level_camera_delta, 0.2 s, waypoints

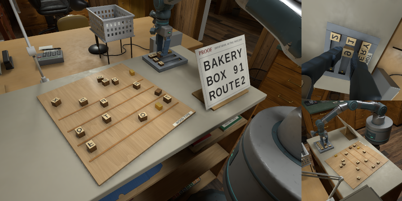R 65 451 922, -1 100 -1, -55 0 83, 26. Base. Camera 514, 2 66 75, 100 -3 0

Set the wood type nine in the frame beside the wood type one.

R499503503501500500490 B500500500
